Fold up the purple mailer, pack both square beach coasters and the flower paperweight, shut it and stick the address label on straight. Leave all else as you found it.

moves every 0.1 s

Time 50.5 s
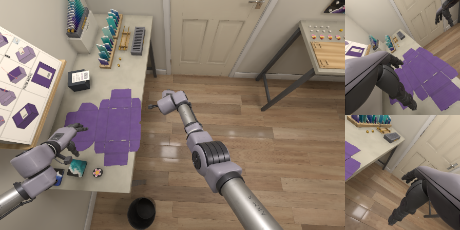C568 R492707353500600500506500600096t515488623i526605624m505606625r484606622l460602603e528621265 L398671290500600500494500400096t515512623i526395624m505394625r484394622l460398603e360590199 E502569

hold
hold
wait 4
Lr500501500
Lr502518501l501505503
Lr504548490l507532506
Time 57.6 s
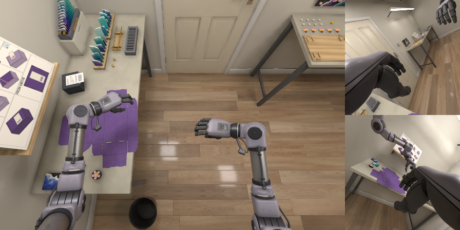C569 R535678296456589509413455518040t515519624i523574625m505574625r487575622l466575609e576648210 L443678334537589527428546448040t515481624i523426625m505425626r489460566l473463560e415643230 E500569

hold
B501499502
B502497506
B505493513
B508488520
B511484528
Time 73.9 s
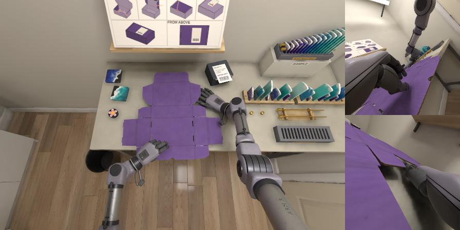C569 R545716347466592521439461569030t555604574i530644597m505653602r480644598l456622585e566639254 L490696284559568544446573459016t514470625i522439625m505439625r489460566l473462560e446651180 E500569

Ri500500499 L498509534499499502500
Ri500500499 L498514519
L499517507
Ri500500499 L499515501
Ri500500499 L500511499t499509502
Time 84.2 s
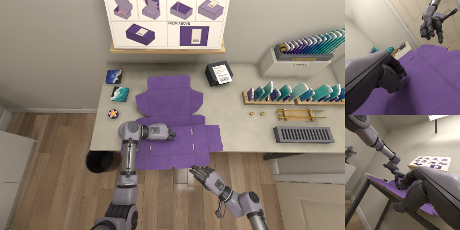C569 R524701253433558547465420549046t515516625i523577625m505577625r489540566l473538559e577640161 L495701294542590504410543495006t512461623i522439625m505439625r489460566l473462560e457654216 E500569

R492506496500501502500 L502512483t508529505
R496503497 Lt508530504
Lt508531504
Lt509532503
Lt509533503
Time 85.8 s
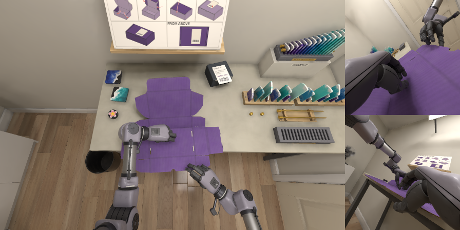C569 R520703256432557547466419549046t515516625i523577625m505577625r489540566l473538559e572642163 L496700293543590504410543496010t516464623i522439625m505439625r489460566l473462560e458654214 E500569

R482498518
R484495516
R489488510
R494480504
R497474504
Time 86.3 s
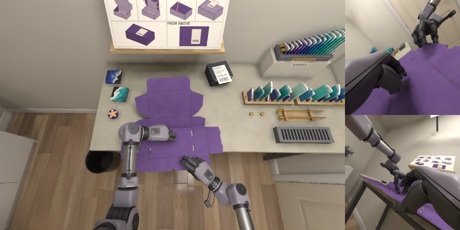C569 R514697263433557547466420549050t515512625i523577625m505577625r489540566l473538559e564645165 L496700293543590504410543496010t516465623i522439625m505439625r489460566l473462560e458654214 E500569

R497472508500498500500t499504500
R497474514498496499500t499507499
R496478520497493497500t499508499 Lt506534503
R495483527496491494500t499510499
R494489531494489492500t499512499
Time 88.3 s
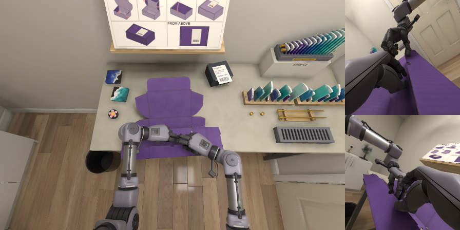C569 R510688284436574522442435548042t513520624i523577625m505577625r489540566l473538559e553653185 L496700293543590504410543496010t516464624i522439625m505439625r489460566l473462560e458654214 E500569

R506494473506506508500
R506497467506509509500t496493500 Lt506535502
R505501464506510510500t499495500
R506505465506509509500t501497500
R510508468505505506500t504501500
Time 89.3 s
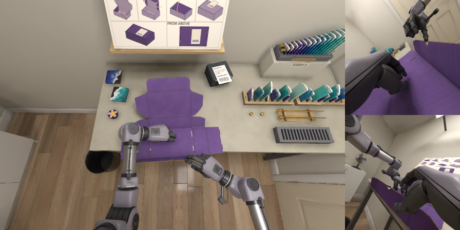C569 R520688263428561533455422544047t515515624i523577625m505577625r489540566l473538559e576643166 L496700293543590504410543496011t516465623i522439625m505439625r489460566l473462560e458654214 E500569

R501500496499499500500
Lt505534503
hold
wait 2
R499502496
R498502497 Lt505533503
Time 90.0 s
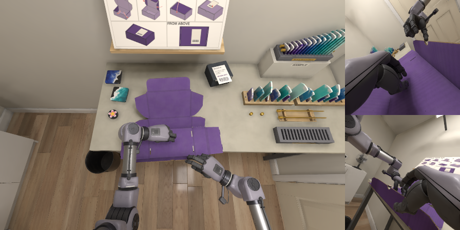C569 R520688263427561532455422544046t515516624i523577625m505577625r489540566l473538559e577643166 L496700293543590504410543496011t516466623i522439625m505439625r489460566l473462560e458654214 E500569

hold
Lt505532503
hold
hold
R504500494498500502500t500503500i500497500m500496500 Lt505531503
R511500492495500504500t500507500i499494500m500493500 Lt505531504
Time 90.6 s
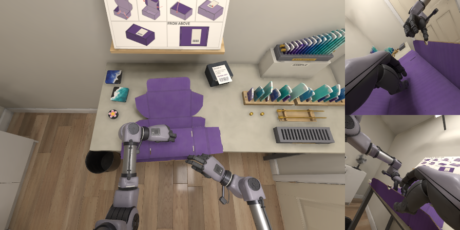C569 R521687262426560531456422545043t515517624i523576625m505575625r489540566l473538559e577643166 L496700293543590504410543496011t516465623i522439625m505439625r489460566l473462560e458654214 E500569

R522503488491501506500t500510500i499491500m500490500
R530505485487501509500t500511500i499489500m500489500 Lt504531504
R536509484485502511500t500511500i499489500m500494500
R536512486485502512500t500503500i500496500m500494500
R532513489485502512500t500503500i500496500m500496500 Lt504532502
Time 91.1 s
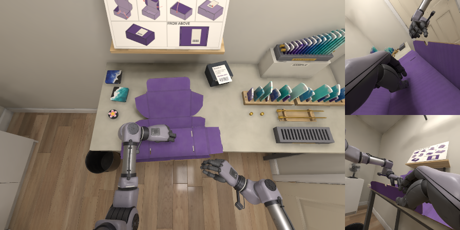C569 R537691256417552520471429564018t515530624i522563625m505563626r489540566l473538559e594637169 L495700293543590504410543495010t516464624i522439625m505439625r489460566l473462560e458654214 E500569

R527513493485501511500t500502499m500498499
R517511502488501509500t501513496i499493498m500494497r500500498l500500498 Lt504533502
R507508512491500507500t500501500i500499500m500499500r500499500l500500501
R499505523495498504500t500503499i500498499m500498499r500500499l500500499
R496503531497496501500t501509497i500495498m500495498r500500498l500500498 Lt504533502
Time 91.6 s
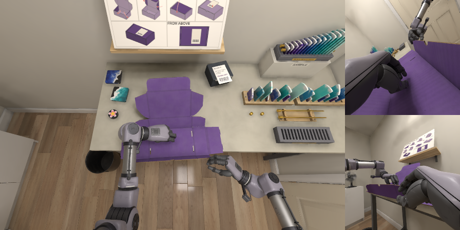C569 R543694263411544512479437575008t515535623i521559624m505559624r489540566l473538559e596640177 L496700293542590504410543496010t516464624i522439625m505439625r489460566l473462560e458654214 E500569

R495501535499494500500t500497501i500502501m500501501r500500501l500500501
R495501535500493499500t500502500i500499500m500499500r500500499l500500501
R492502532502493497500t499492503i500505502m500506503r500500502
R488503528505493495500m500505502
R485505521508494492500m500506502r500500501
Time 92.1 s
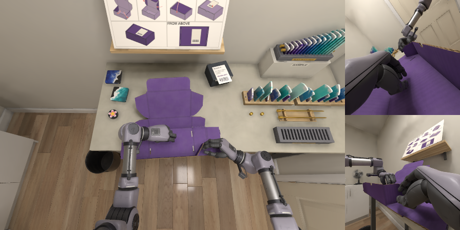C569 R539695281412547503467435568011t515534624i522560625m505560625r489540566l473538559e589648195 L496700293542590504410543495011t515465623i522439625m505439625r489460566l473462560e458654214 E500569

R483507516511495488500m500504501
R481507511514496486500m500503501
R478505507514497487500m500499500
R474504502512498488500
R471504497511498489500m500498499 Lt504532504
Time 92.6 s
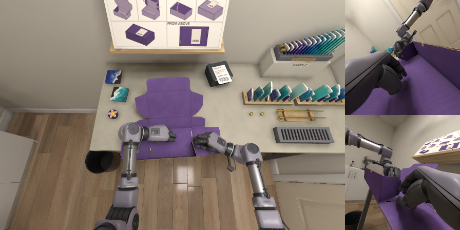C569 R528698287424565510448431550013t515533624i522560625m505562626r489540566l473538559e579652199 L496700293543590504410543495011t515465623i522439625m505439625r489460566l473462560e458654214 E500569

R469504490508499492500i500502500
R469502484505500495500
R473502480502500497500 Lt504533503
R480501481
R488501486
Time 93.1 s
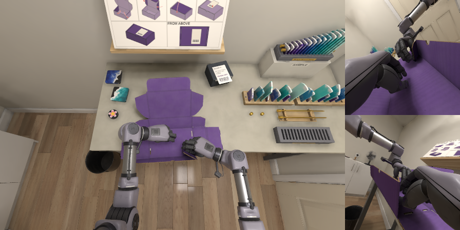C569 R515699281429569515443431545014t514532624i522562625m505561625r489540566l473538559e565654191 L496700293543590504410543495010t516464624i522439625m505439625r489460566l473462560e458654214 E500569

R496501492i500499500
R508501503 Lt504534502
R519501511499500501500
R532500515497500503500
R539499512494501506500
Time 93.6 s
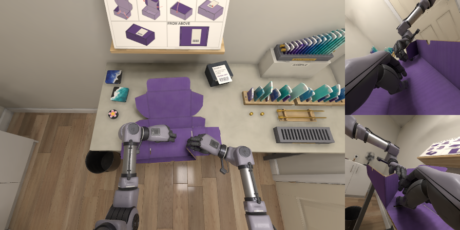C569 R524699286427567513445431547014t515533624i522563626m505561625r489540566l473538559e571653195 L496700293543590504410543495011t515465623i522439625m505439625r489460566l473462560e458654214 E500569

R544498507490502509500 Lt505534503
R545497504488503511500
R544494509489504511500
R542491516490504511500
R539490523491504510500 Lt505534503
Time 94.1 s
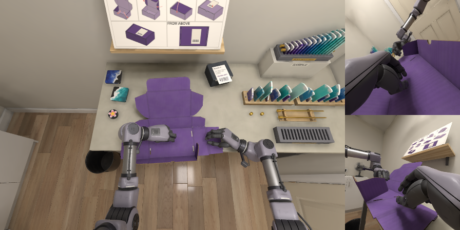C569 R546695293416554506461432563013t515533624i522561625m505561625r489540566l473538559e590648205 L496700293543590504410543495011t515465623i522439625m505439625r489460566l473462560e458654214 E500569

R533492528491505509500
R520496534493505507500
R508499541495505505500
R497503545497505503500 Lt505533503
R492505543497505501500
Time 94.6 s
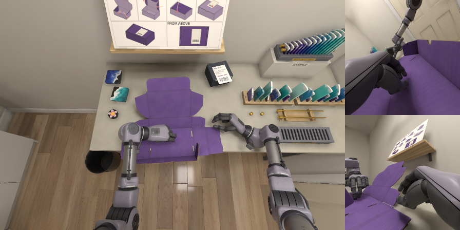C569 R553693314411545509474435572013t515533624i522561625m505561625r489540566l473538559e589645226 L496700293543590504410543495011t515465623i522439625m505439625r489460566l473462560e458654214 E500569

R493504527498503500500
R497502508 Lt505532503
hold
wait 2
Lt504532503
R500502497
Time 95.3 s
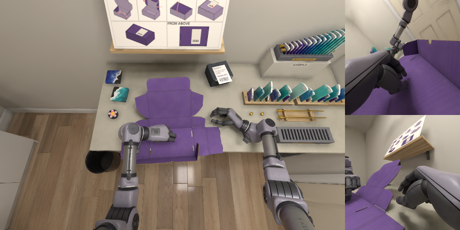C569 R552693320412546510475436573013t515533624i522561625m505561625r489540566l473538559e586644234 L496700293543590504410543496011t516465623i522439625m505439625r489460566l473462560e458654214 E500569

R501503497
R500502497
hold
Lt504531504
hold
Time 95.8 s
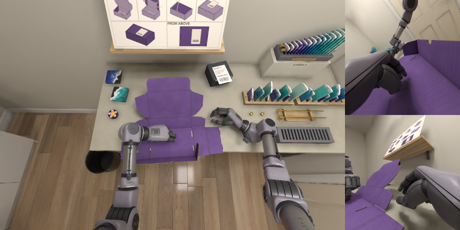C569 R552693320412546510475436573013t515533624i522561625m505561625r489540566l473538559e586644234 L496700293543590504410543496010t516464623i522439625m505439625r489460566l473462560e458654214 E500569

R498502507499501501500
R494504526498503501500
R485504533498504501500 Lt504532502
R475503523499503501500 Lt504533502
R471505502
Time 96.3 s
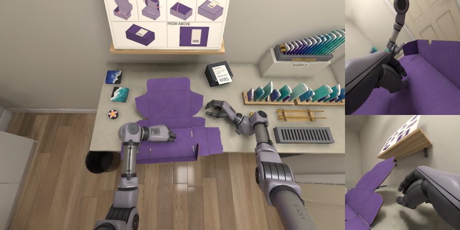C569 R544694332411544513480437575013t515533624i522561625m505561625r489540566l473538559e580639248 L496700293542590504410543495010t516464624i522439625m505439625r489460566l473462560e458654214 E500569

R472504484499499500500
R481502470499498500500
R492501463500496500500 Lt503533502
R499500461500495500500
R499497462501493499500
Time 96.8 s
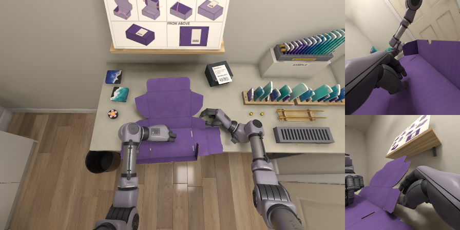C569 R538694317411544507475437574013t515533624i522561625m505561625r489540566l473538559e579648231 L496700293543590503410543495011t515465623i522439625m505439625r489460566l473462560e458654214 E500569

R495496464503492497500
R492497470506492494500
R489499475509494491500
R486501478512495489500
R482502480513496488500
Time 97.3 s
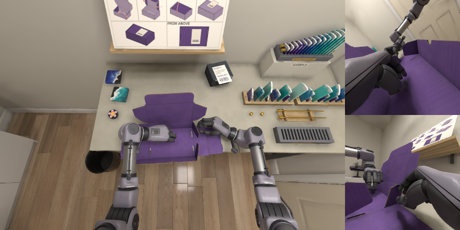C569 R533693304418557506457432560013t515533624i522561625m505561625r489540566l473538559e580651217 L496700293543590503410543495011t515465622i522439625m505439625r489460566l473462560e458654214 E500569

R479503482513497488500
R475504487512497489500
R470505491510498490500 Lt504533504
R468506498507499493500
R469508503503499496500
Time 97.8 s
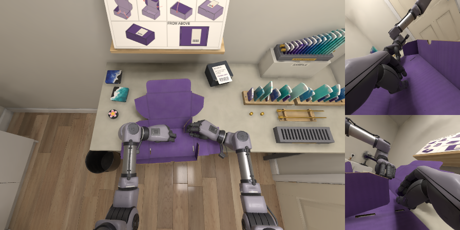C569 R520696302428568514444431546013t515533624i522561625m505560625r489540566l473538559e569654209 L496700293542590504410543495010t515464624i522439625m505439625r489460566l473462560e458654214 E500569

R475508508 Lt504533503
R482508508
R490507505500500500500m500501501
R494505503 Lt504534502
R500501498
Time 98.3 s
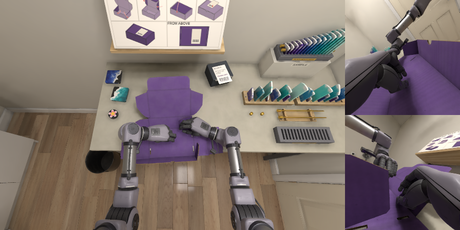C569 R513699306429569514443431545013t515533624i522561625m505561625r489540566l473538559e561655215 L496700293542590504410543495010t516465624i522439625m505439625r489460566l473462560e458654214 E500569

R505498492
R514495487
R525492484498501501500
R535492487496501504500 Lt503534503
R543494493493501507500
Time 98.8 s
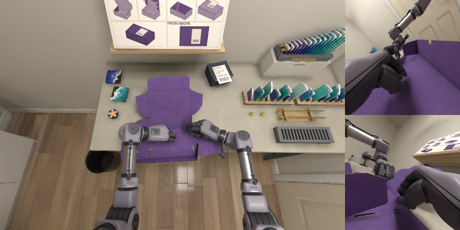C569 R524695301426567512446431548013t515533624i522561625m505561626r489540566l473538559e570654210 L496700293543590504410543495010t515465623i522439625m505439625r489460566l473462560e458654214 E500569

R544497496492502508500
R540500492493504507500
R536503479497506503500 Lt503534502
R532504466502508497500
R530505456505509494500
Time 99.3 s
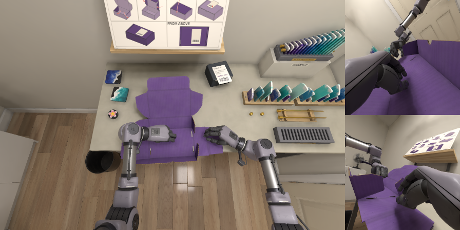C569 R544695293425564517454431556013t515533624i522561625m505561626r489540566l473538559e589648203 L496700293543590503410543495011t516465623i522439625m505439625r489460566l473462560e458654214 E500569

R529505453506509493500 Lt503534503
R529505453507509492500
R529505453507509492500
R528505453507509492500
R527505455507509493500
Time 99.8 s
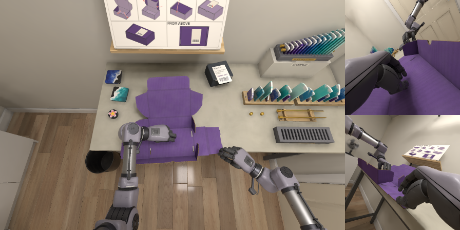C569 R560697271440571537453431555013t515533624i522561625m505561626r489540566l473538559e607633180 L496700293543590503410543495011t515465623i522439625m505439625r489460566l473462560e458654214 E500569

R523505462506508494500
R516504473504505496500
R508502484502503498500
hold
hold
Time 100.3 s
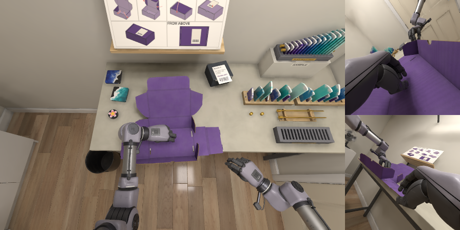C569 R566698262447572545453431555013t515533624i522561625m505561626r489540566l473538559e614623173 L496700293543590503410543495011t515465623i522439625m505439625r489460566l473462560e458654214 E500569

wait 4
R499500497
hold
hold
hold
Rt514511498i501507500m500487493r500498494l500499495
Ri501512501
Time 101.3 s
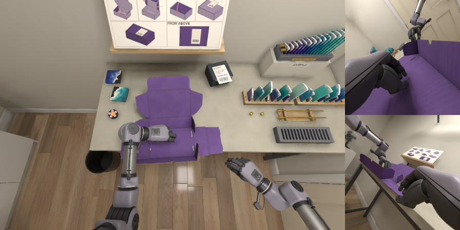C569 R566698262446572545453431555007t522537624i522564625m505555622r489539563l473537557e614624173 L496700293543590503410543495011t515465623i522439625m505439625r489460566l473462560e458654214 E500569

Rt514509498i501515502m500487493l500499496
Rt512503499i501515502m500488492r500499497
Rt512501499i501515501m500489492
Rt512500498i501515500m500489491
Rt512501497i501515499m500490490
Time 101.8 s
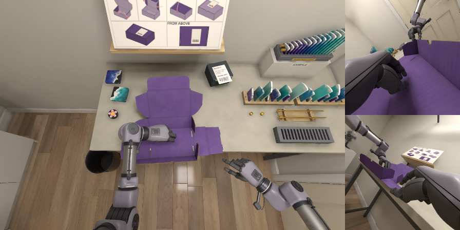C569 R566698262446572545453431555004t542543621i524588627m505536610r489538559l473536554e614624173 L496700293543590503410543495011t515465623i522439625m505439625r489460566l473462560e458654214 E500569

Rt511500497i501515498m500491490
Rt511501497i501515497m500491490 Lt503533503
Rt511501496i501514496m500494491
Rt511501496i501511496m500497493
Rt511501495i501509496m500499495
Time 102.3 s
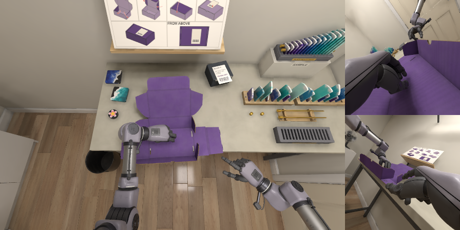C569 R566698262446572545453431555009t559544616i526610622m505526595r489538559l473536554e614624173 L496700293543590503410543495011t515465623i522439625m505439625r489460566l473462560e458654214 E500569

Rt510502494i501509495m500500495
Rt510502494i501510495m500500495 L499514487
Rt510502494i501511494m500500495 L499514484
Rt510502493i501511493m500500495 L499514482
Rt509504493i501508494m500501496 L499515482t506533503
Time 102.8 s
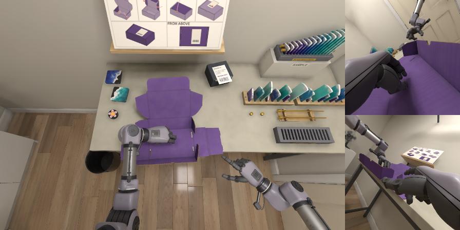C569 R566698262446572545453431555013t575547606i528625614m505526588r489538559l473536554e614624173 L496700291542590504410543496011t513465623i522439625m505439625r489460566l473462560e458654212 E500569

Rt508504492i501508494m500501496 L499515487
Rt507505492i501510492m500501496 L499515493t507533503
Rt507504492i501510492m500501496 Lt508533502
Rt506505492i501508493m500501496 Lt507533502
Rt506504491i501506494m500501496 Lt506533502
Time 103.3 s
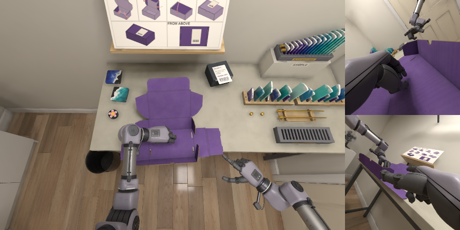C569 R566698262446572545453431555014t587554593i530639603m505528581r489538559l473536554e614624173 L496700291542591504410542496011t516465623i522439625m505439625r489460566l473462560e458654212 E500569

Rt506504491i501504495m500502496
R500502496t506503491i501504495m500502496
R499508495500500499500t505504491i501504495m500502497
R496517495501501499500t505504490m500502496
R493531493502503498500t504504490i501504495m500502496
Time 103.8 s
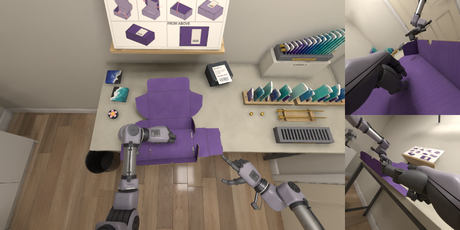C569 R565702262448571546453430554012t595560579i530643598m505531575r489538559l473536554e611626173 L496700291542591504410542495011t516465623i522439625m505439625r489460566l473462560e458654213 E500569

R490544491502505497500t504504490i500503495m500502496 Lt505532503
R488552490502505497500t503505490m500502496
R486552492502505497500t502506490m500502496
R485543497501504497500t501505492i500503496m500503497
R485530504501503498500m500503497
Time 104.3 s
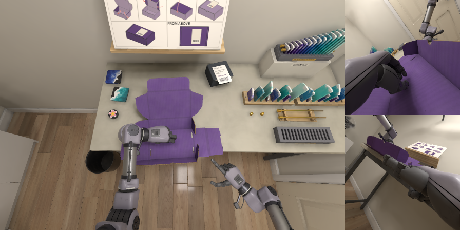C569 R558726261455572553455430555007t599568564i530644596m505535569r489538559l473536554e592642177 L496700291542591504410542495011t516465623i522439625m505439625r489460566l473462560e459654213 E500569

R487514511500501498500t499502498m500503497
R488501514498501498500t499501500i500501498m500503497 Lt504532503
R492490509494501496500m500503497 Lt504532503
R496482505491501494500t499501501i500503496m500503498
R499474502488500491500 Lt504531503
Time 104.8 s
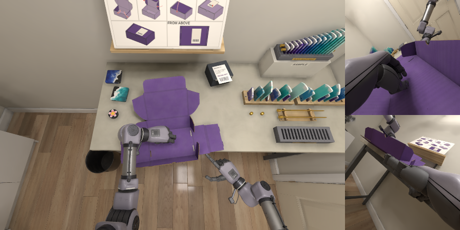C569 R555724265460578548451437560008t598569563i531646594m505540564r489538559l473536554e588643176 L495700291542591503409542495012t516466623i522439625m505439625r489460566l473462560e458654213 E500569

R500470501487499489500t499501500m500501499
R499468505487497489500i500504495
R499469510488496489500i500503495
R500474514490492490500t499500500i500501499
R499478515492488492500i500499502 Lt502531503
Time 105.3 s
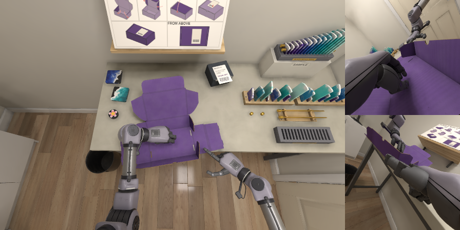C569 R558709269471591529434459563009t597570563i531649590m505540564r489538559l473536554e592639167 L499699290542591504410542495011t517465623i522439625m505439625r489460566l473462560e462653211 E500569

R498483518495485494500t499500500i500498503 Lt502531503
R496486519497482496500i500497504
R492489518498481498500 Lt501530503
R489491517499482500500i500498502
R489494511500486501500i500498503
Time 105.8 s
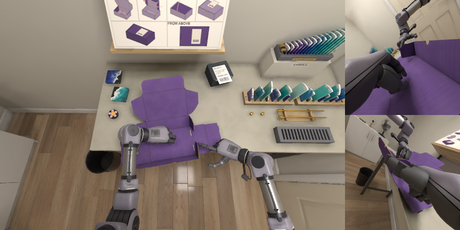C569 R550703280468593516416465542007t596570563i530645595m505540564r489538559l473536554e587646184 L495700291542591503409542495011t516465623i522439625m505439625r489460566l473462560e458654212 E500569

R493496506500490501500
Lt501531503
Ri500500499 Lt501530503
R500501497i500501498
Ri500502497 Lt500530503
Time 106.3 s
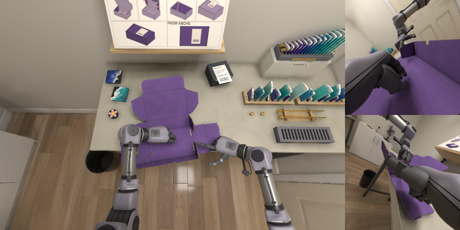C569 R549702282467593514414464536006t596570563i530642598m505540564r489538559l473536554e586648189 L495700291542591503409542495011t516465623i522439625m505439625r489460566l473462560e458654212 E500569

R501501497i501504495
R507502497500499500500
R514505497500498500500
R528507499500494500500i500500499
R542509501500490500500i500499501
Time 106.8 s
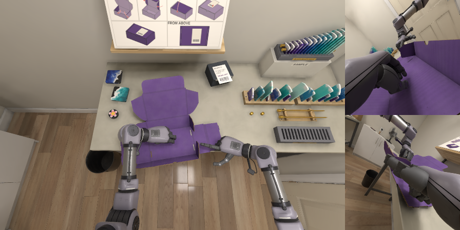C569 R560704281466593512412464531007t596570563i531646594m505540564r489538559l473536554e595645191 L499699290542591503410542495010t515465623i522439625m505439625r489460566l473462560e462653211 E500569

R547502506500487502500i500498502 Lt501531503
R542492510500485505500i500498502
R533479513501485507500i500498502
R526470515501485509500
R516474511500488508500 Lt501531503
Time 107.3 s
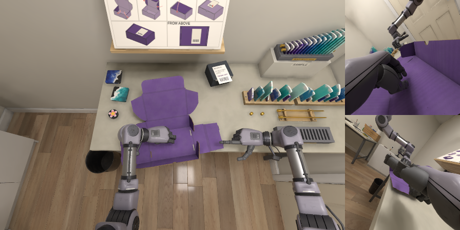C569 R574695288453588504412453507006t596570563i530643597m505540564r489538559l473536554e604639211 L495700291542591503409542495011t515465623i522439625m505439625r489460566l473462560e458654212 E500569

R509482507500492506500
R504492501
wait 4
Lt500531503
R501501498
hold
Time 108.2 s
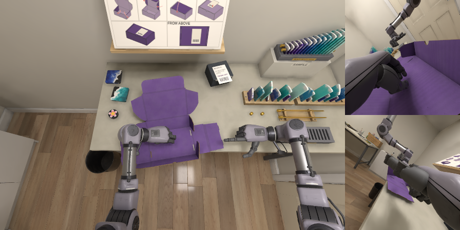C569 R576692290450587502413450503006t596570563i530643597m505540564r489538559l473536554e605638217 L495700291542591503409542495011t516465623i522439625m505439625r489460566l473462560e458654212 E500569

hold
hold
R499500500t500485516i497474521m500497525r500502507l500501505
R497499502t489468536i494449529m500517558
R495499504t468457549i495450524m500525557r500502506
R495499505500501500500t440460545i496465510m500525535
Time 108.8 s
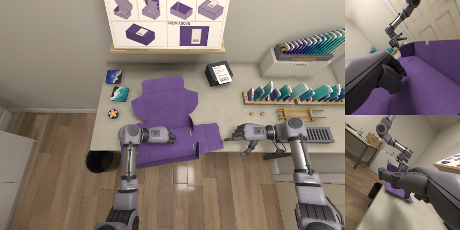C569 R574692292450587502413450503018t586541597i525600624m505549616r489539565l473537559e604639218 L495700291542591503409542495011t515465623i522439625m505439625r489460566l473462560e458654212 E500569

R492498509500502500500t429472527i498482501
R489497512500502500500t448478511i499488500
R486496515500502500500t473482501i499489500
R487497515500502500500i499489500 Lt501532503
R486496516500502500500i499489500
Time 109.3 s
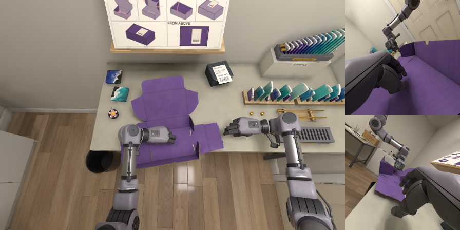C569 R568690299450587504414450506050t515504624i523576625m505561625r489540566l473537559e600641223 L495700291542591503409542495011t515465623i522439625m505439625r489460566l473462560e458654212 E500569

R485497516500502500500t500498500i499489500
R485497517500502500500i499489500
R486498517499502500500t500508500i500500499m500498499
R486501516499502500500t501520499i500497498m500493497r500500498l500500498
R485504514500502500500t500503500i500498500m500500501r500501500l500500501
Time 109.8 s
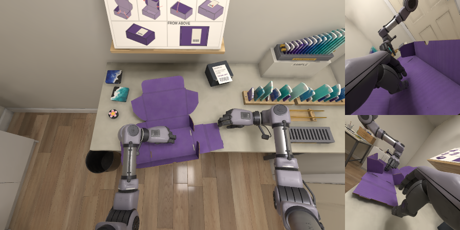C569 R561688309450586505414450509038t515509624i522566624m505559624r489540566l473537559e592643230 L495700291542591503409542495011t516465623i522439625m505439625r489460566l473462560e458654212 E500569

R485506513t500501500i500498501m500502501r500500501l500500501
R486506513500502499500t500499500i500499501r500500501l500500501
R486509512t500506500i500498500
R488512509t500509500
R488514507500501500500t500511500
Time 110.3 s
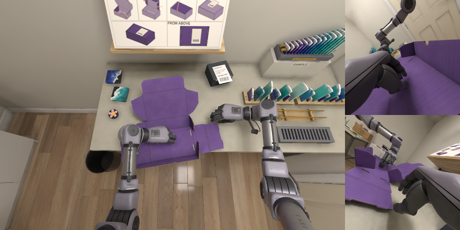C569 R553692317450587506414450511031t515515624i522562625m505561625r489540566l473537559e584644238 L495700291542591503409542495011t515465623i522439625m505439625r489460566l473462560e458654212 E500569

R489514507500502500500t500512500
R492513504t500512500
R496511501t500508500m500499500
R499510499t501514496i499492498m500493497r500500498l500500499
R499510499t500501500i500500501m500501500r500500501l500501500
